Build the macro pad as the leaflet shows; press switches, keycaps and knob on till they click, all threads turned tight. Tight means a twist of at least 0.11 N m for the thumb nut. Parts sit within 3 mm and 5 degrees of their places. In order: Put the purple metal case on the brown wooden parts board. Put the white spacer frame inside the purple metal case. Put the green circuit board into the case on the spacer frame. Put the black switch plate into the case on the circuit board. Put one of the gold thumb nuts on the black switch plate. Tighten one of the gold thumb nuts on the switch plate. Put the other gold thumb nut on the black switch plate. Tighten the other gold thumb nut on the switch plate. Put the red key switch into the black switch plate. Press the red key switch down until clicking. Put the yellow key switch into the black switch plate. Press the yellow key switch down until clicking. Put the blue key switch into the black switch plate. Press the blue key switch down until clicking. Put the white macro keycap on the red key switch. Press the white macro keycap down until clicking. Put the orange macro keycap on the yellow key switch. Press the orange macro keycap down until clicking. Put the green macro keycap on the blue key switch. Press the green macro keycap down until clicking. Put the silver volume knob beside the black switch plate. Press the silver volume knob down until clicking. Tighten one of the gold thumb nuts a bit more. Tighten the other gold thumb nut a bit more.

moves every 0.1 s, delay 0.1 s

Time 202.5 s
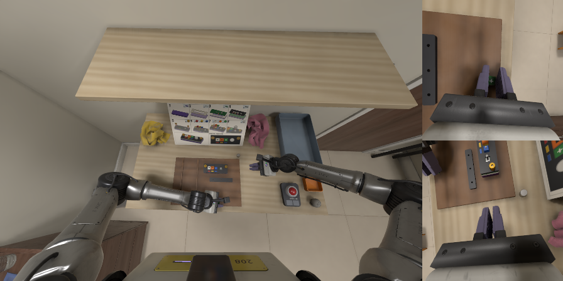C569 R558688282433574503504500600006e642604241 L518703239559580491485500401017e413641255 E500569

L500473512500499500500
L499478525500498500500
L498487539500497500500
L498496548500497500500e500478525
L497502552500497500500e502477525
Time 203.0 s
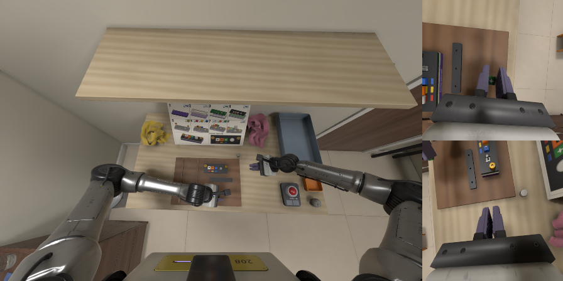C569 R558688282433574503504500600006e642604242 L517692249560580493487500401017e411634263 E500569

L498503553500496500500e504479523
L497504549500496500500e505481519
L498503544500497500500e506483517
L498502536500497500500e506486514
L499502526
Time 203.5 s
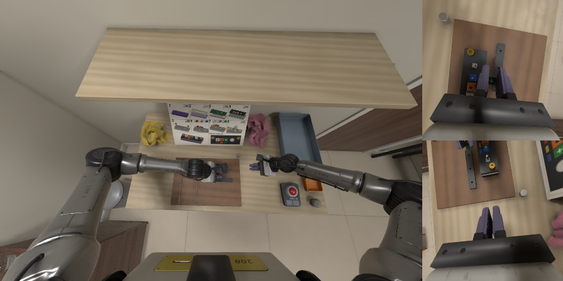C569 R558688282433574503504500600006e642604241 L516693276560580496494500400017e414623275 E500569

L499501515500499500500
hold
L500500501
hold
hold
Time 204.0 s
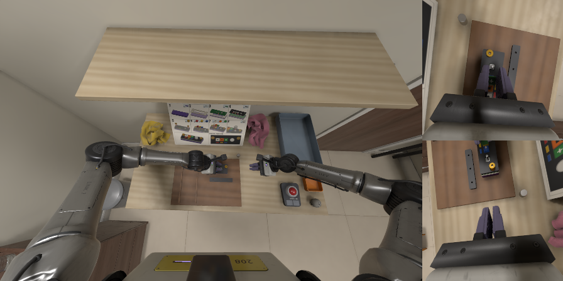C569 R558688282433574503504500600006e642604241 L516693284560580497496500400017e416620278 E500569

L500505500
L500510500
L500509499
L500506499
L500504501
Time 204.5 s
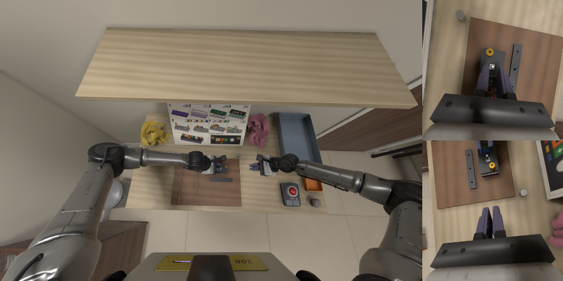C569 R558688282433574503504500600006e642604241 L516696284560580497496500400017e416621277 E500569

L500503501
L500502500
hold
hold
L500501500500500500510
L500501500500500500507
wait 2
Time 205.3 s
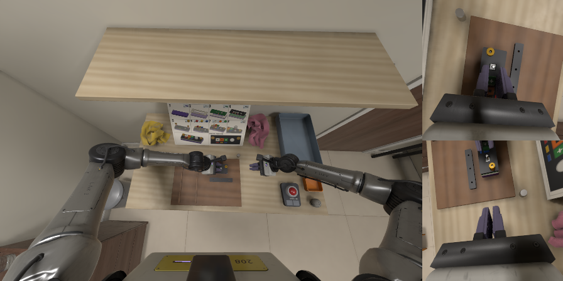C569 R558688282433574503504500600006e642604241 L516697284560580497496500400022e417621277 E500569

L500498500
L500496500
L500494500
L500493500
L500494500
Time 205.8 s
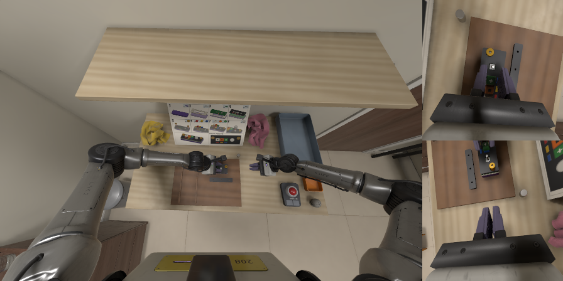C569 R558688282433574503504500600006e642604241 L516696284560580497496500400024e416621277 E500569

hold
L501499500
L501500500500500500484
hold
hold
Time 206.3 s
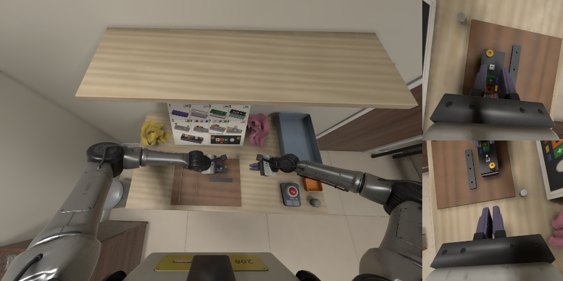C569 R558688282433574503504500600006e642604241 L516694284560580497496500400024e416620277 E500569

hold
hold
hold
hold
L500503500
L500506500
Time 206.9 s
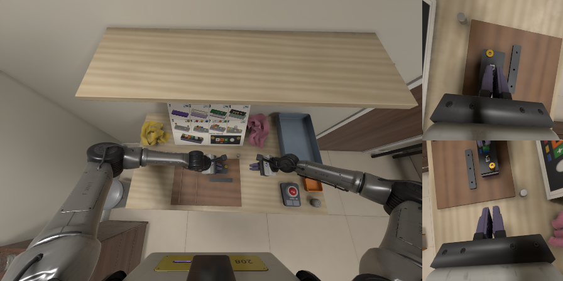C569 R558688282433574503504500600006e642604241 L516695284560580497496500400006e416621277 E500569

L500508500
L499511499
L499514499
L499516499
L500516500
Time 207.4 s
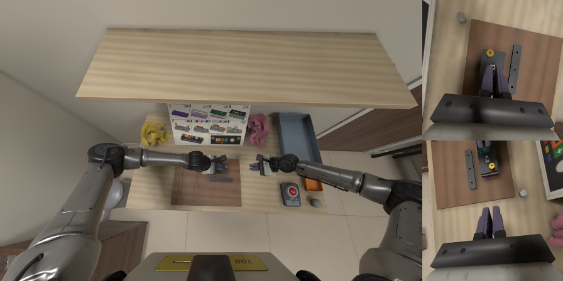C569 R558688282433574503504499600006e642604241 L516696284561579497495500400006e416621277 E500569

hold
hold
R501499493 L500510500
R500499486 L500504500
R500500478 L500497499e500497502
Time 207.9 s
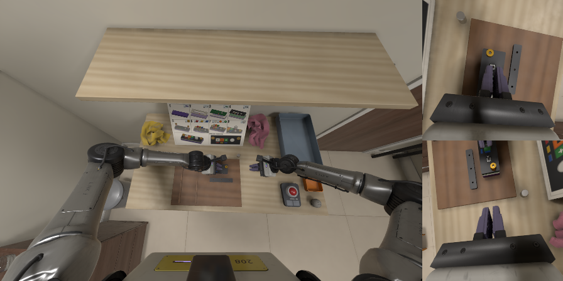C569 R558688280433574503504499600006e642604241 L516696284560580497495499400006e416621277 E500569

R499500475 L501491500501500500532
R499500478500501500500 L504488503500499499500
R499500483 L508490506500496499500
R500499491 L519495512501492499500
R500500497 L530500518501487498500
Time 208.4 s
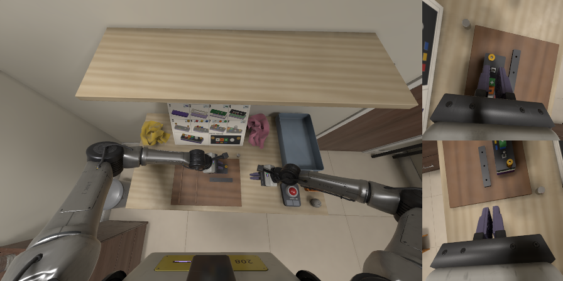C569 R558688270433574504505499600006e645603237 L519691286561579500500500400019e416620278 E500569

L537502524501484497500
L539502526501483497500
R500500500 L540502527501482497500e538521491
L540502527501482497500
L536505525501483497500
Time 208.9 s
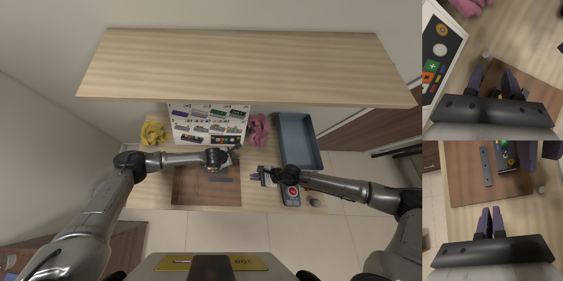C569 R558688269433574503505500600006e645603236 L539692298562576519529500404038e432631273 E500569

L530510520501486498500
L518514512501491499500
L508514506501496499500
L501510503
hold
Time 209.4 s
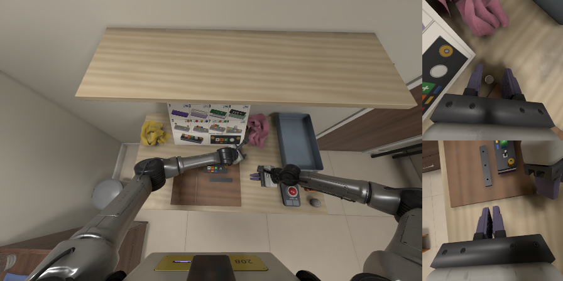C569 R558688269433574503505500600006e645603236 L550698306560574530545500411038e448638268 E500569

hold
hold
L500506500500500500493
L500513500
L500515500
L500514500
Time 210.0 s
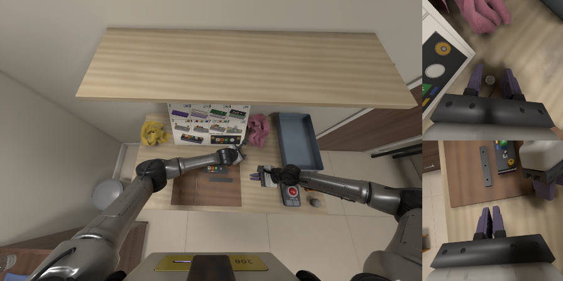C569 R558688269433574503505500600006e645603236 L550701306560574530545500411036e450639266 E500569

L500511500500500500497
L500508500
L500505500
hold
hold
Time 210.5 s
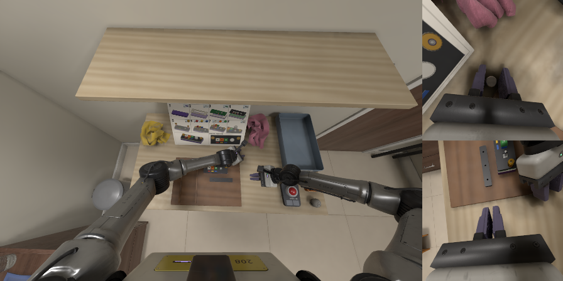C569 R558688269433574503505500600006e645603236 L550706306560574530545500411028e452641265 E500569

L500500500500500500493
hold
L500500500500500500493
hold
L500498500
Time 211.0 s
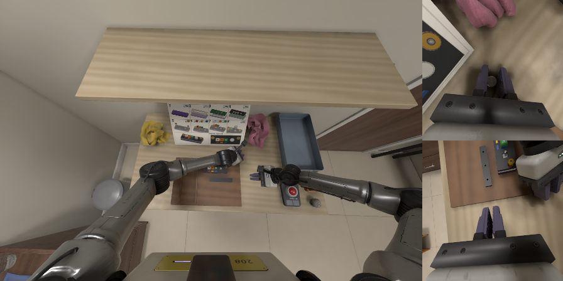C569 R558688269433574503505500600006e645603236 L550706306560574530545500411019e452641265 E500569

L500493500
L500486501500500500493
L499478500e491493509
L498473498500501500500
L491473493500505500500
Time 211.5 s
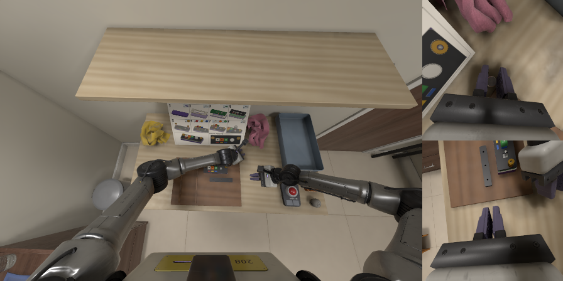C569 R558688269433574503505500600006e645603236 L550701306560574530545500411019e449639267 E500569

L483476486500509500500
L475487480500513500500
L471497475499517500500
L469501473499518500500
L468502474500518500500
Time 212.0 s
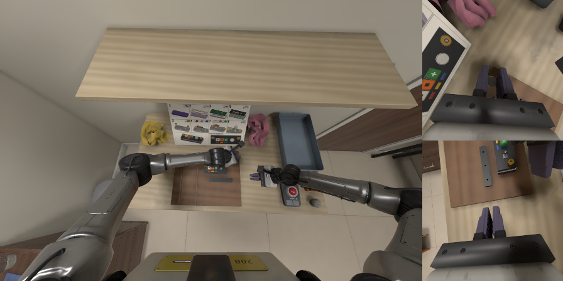C569 R558688269433574503505500600006e645603236 L540691297565574519528500404019e434633272 E500569

L469503475500517500500e473477512
L472504477500515500500e479477513
L478503482499512500500e485481511
L485502487499509500500
L492501493500505500500
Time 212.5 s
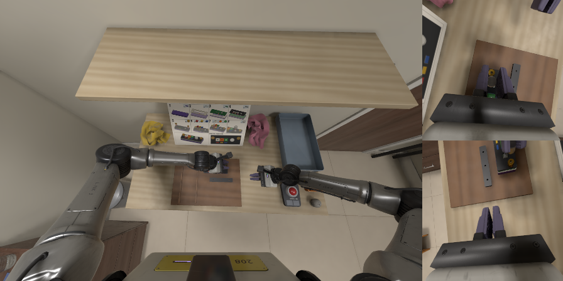C569 R558688269433574503505500600006e645603236 L525692285567574500500500400019e421623277 E500569

hold
hold
L501500500
L501500500500500500490
L501504500
L501507500
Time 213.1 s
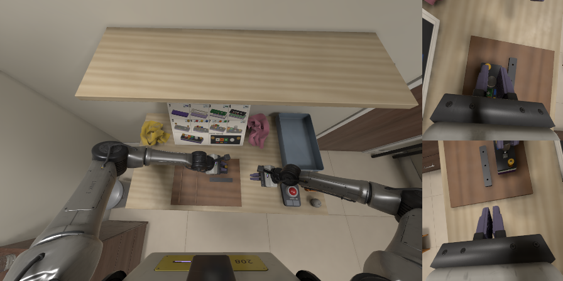C569 R558688269433574503505500600006e645603236 L523692283567574497496500400019e419621278 E500569

L500507500499500500500
L500505500
L500505501
L500506500
L500506500
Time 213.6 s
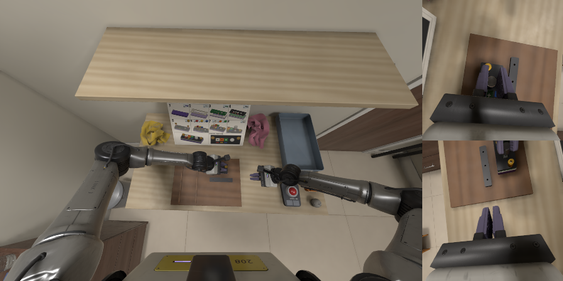C569 R558688269433574503505500600006e645603236 L523695283567574496496499400019e421621278 E500569

L500509500
L500511500
L499512500
L499508500
L500499500500500500510
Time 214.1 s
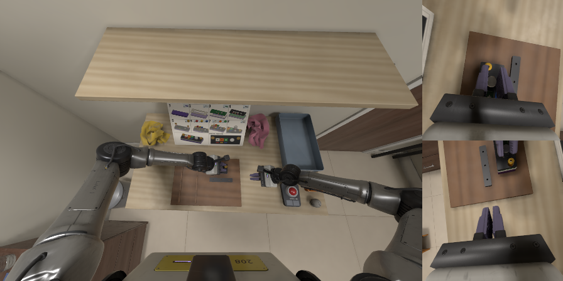C569 R558688269433574503505500600006e645603236 L523697284567574496496499400019e422622278 E500569

L500499499500500500507
hold
hold
hold
hold
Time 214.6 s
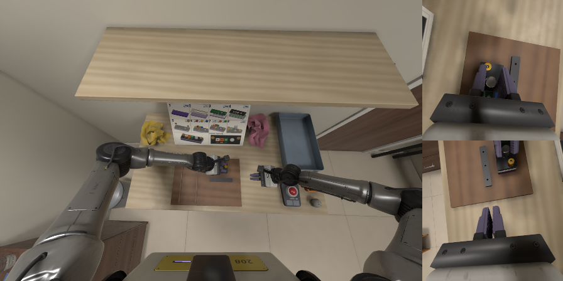C569 R558687269433574503505500600006e645603236 L523697283567574496496499400026e421622278 E500569

L500499501
L500496501
L500493500
L500491500
L500492500
L500495500
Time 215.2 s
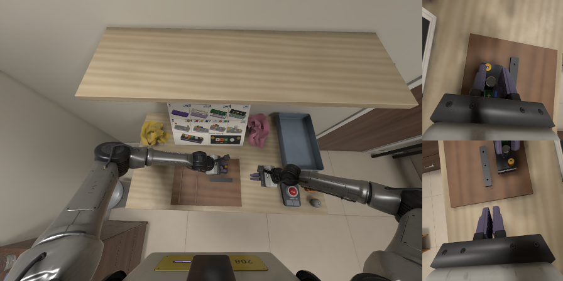C569 R558687269433574503505500600006e645603236 L523694283567574496496499400026e420622278 E500569

hold
hold
L500500500500500500482
hold
hold
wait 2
